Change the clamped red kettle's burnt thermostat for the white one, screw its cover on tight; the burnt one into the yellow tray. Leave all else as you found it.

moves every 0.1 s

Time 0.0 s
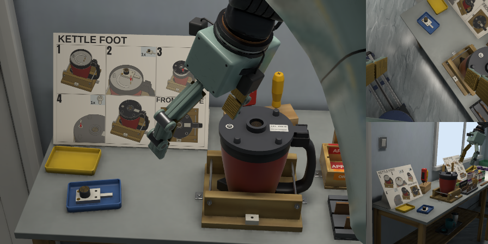C536 R505664464471593521572507570176e557505364

R500500500500500500460
R501498502501498500460
R503494506502496499460
R506491513504492497460
R508489521507487496460
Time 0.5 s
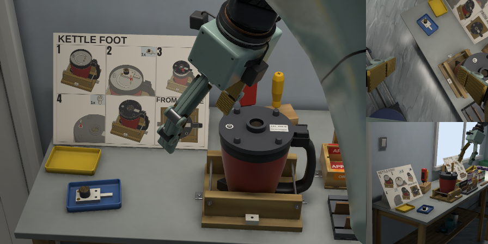C536 R506661468471593523564501576140e558505364

R511489528509482495460
R513489532510479493460
R513490534510478492460
R514491535510478492462
R514493535510478492500
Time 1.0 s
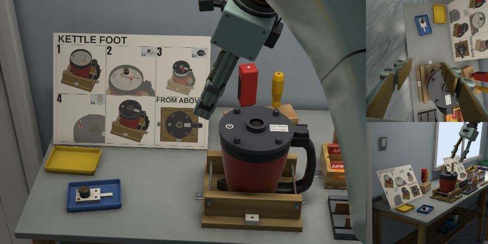C536 R514655487473592527526480594068e561508370

R513495535511478491500
R514496535511478491500
R514497534510478490500
R514499535509478490500
R514500535509478490500
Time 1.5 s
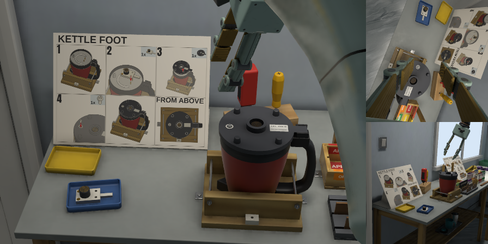C536 R521654506476592531478464591066e562514380

R514502535509478490500
R513503534509478489500
R513504534509479489500
R514506534509479489500
R514507535508478489500
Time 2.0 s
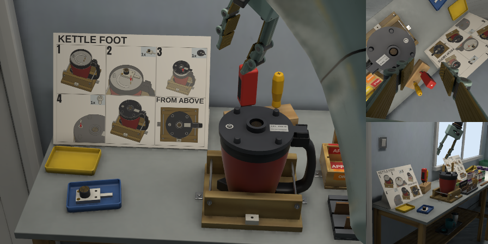C536 R528655523480592534439462569066e563522392

R514508534508478488500
R513510535508478488500
R513511534507478488500
R514513534507479488500
R514513534507479488500
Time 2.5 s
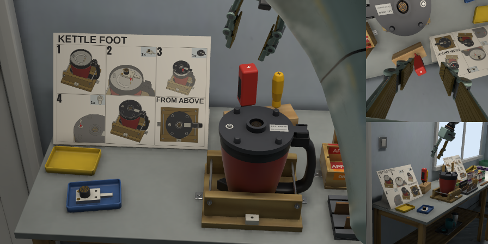C536 R537662544486592536407476527066e564534405

R514514535507478488500
R513517535506478488500
R512518532506480488500
R511518528506483489500
R509515521504487492500
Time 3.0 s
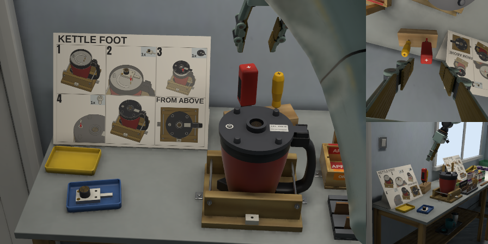C536 R544671561491592538401496487066e565549419

R506513514503492495500
R503508507503496497500
R500502502
hold
hold
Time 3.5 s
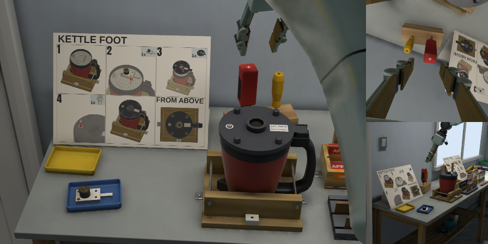C536 R545673564492591540402500481066e565553421

R500502500
R499511500
R497522501500501500500
R496535502
R495543503500501500500
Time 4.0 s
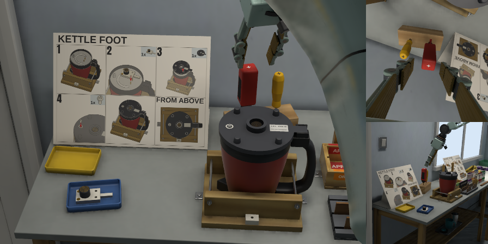C536 R544685564493592540402500482066e564557424

R495548508
R496548511
R497544513
R497539513
R497530511
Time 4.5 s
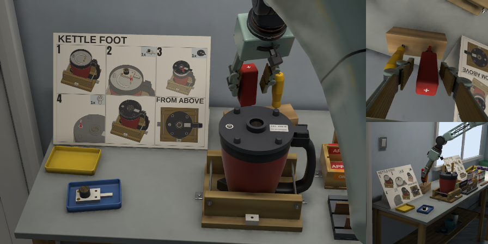C536 R542709571493592539402500482066e562574434

R498521507
R499508504
R500503501
hold
hold
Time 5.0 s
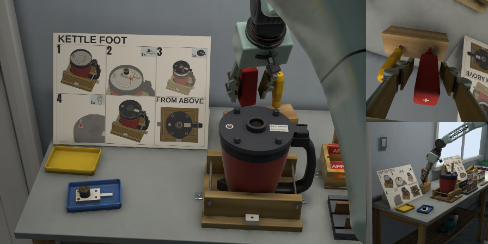C536 R541713572493591540402500482066e562579436

hold
R500500500500501500460
R500500500500501500460
R500500500500500500460
R500500500500500500460
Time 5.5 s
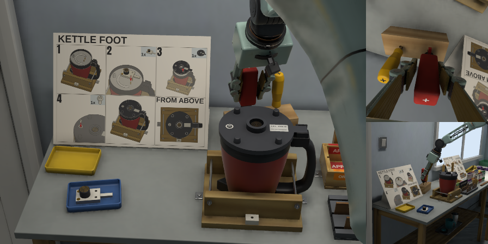C536 R541713572493591540401500483050e561578436

R500500500500500500460
R500500500500500500490
R500500500500500500490
R500500500500500500490
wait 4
R500491500
R500480500
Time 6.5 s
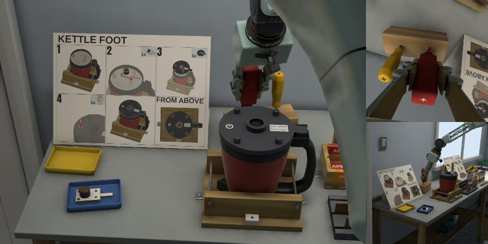C536 R541711572493591540401500483041e562578436

R500467500
R500460499
R499458495
R496461487
R492472474
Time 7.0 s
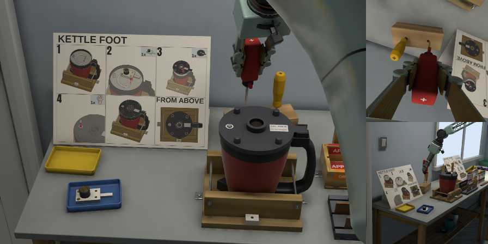C536 R540691568493591541401500483041e562566429

R489483462499500500500
R488491457
R489495459
R491498469
R494499479
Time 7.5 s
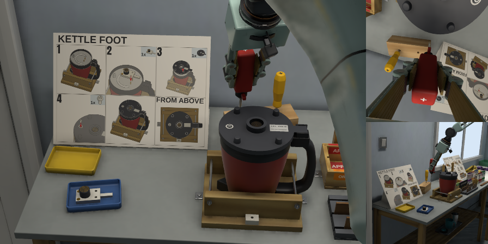C536 R534687548493591541401500483041e559547416

R497500490497500501500
hold
R501499501
hold
R500499499
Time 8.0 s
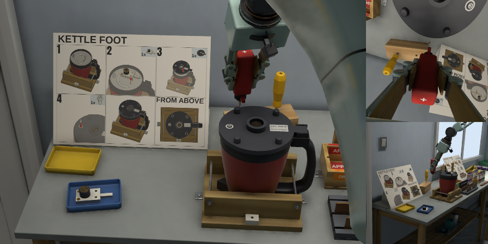C536 R534687547492592539401498483041e559546415

R501499493500500499500
R501498487500500498500
R502497484500500498500
R502498484500500498500
R502500487
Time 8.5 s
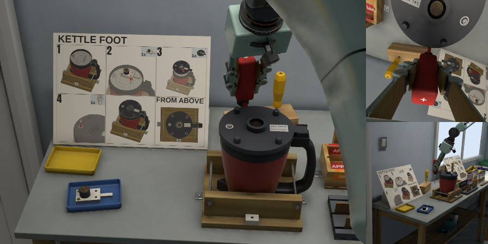C536 R535687539494591540401501483041e558542411

R502499490
R501499494
hold
hold
R500499500499500500500
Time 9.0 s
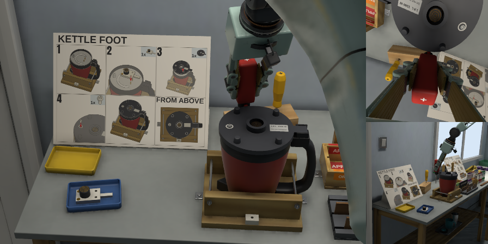C536 R535687538495592539401501483041e558541410

hold
hold
R499494507
R498485513
R499470509
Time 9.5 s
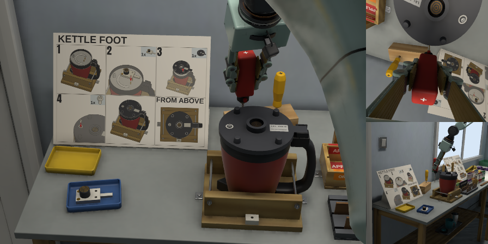C536 R535683541495592538401501483041e558541411

R499455503501500500500
R500445498
R499447496
R495455485
R490461472
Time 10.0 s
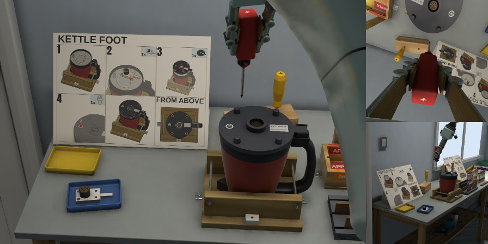C536 R533656537494592540401501483041e560530400

R487472461
R485483454
R485495454
R486504458
R491514473
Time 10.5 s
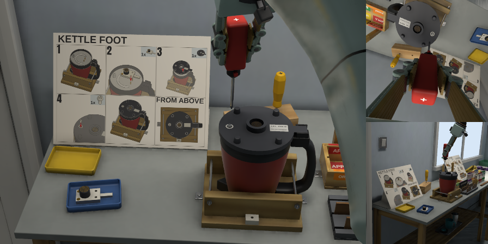C536 R526652514495591542401502483041e557515381

R497518489
R499513499
hold
hold
hold
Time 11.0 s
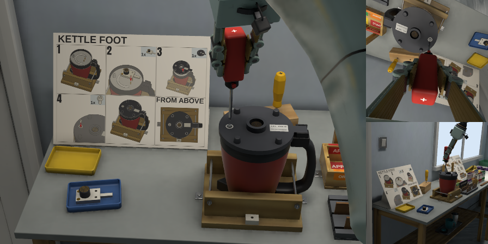C536 R525656513495592539401501483041e556516382

R500503500
R500506500
R500507500
R500505499
hold
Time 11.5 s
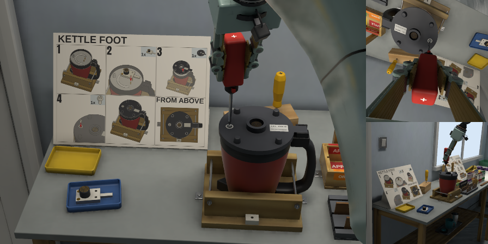C536 R525659513494592539401501483041e556517384

hold
hold
R500499500
R500500500
R500504500
R500508499
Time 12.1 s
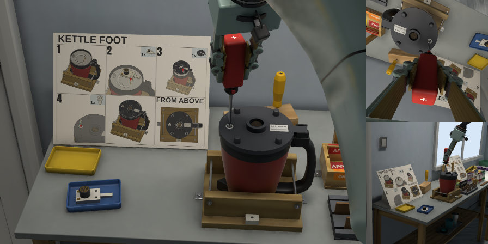C536 R525660513494592539401501483041e556518384

R500511500
R500514500
hold
R500513500
hold
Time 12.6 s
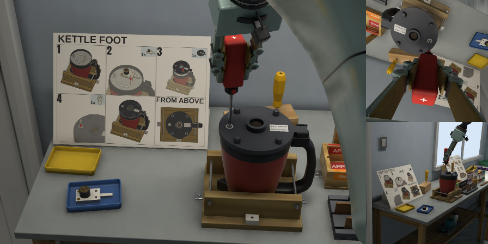C536 R525660512494591540401501483041e556517384

hold
R500512501
hold
hold
R500513500
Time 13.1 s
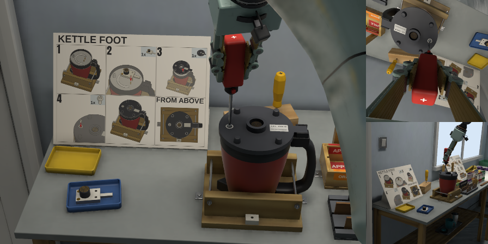C536 R525659512494592540401501483041e556517384

hold
hold
R500513500
hold
hold
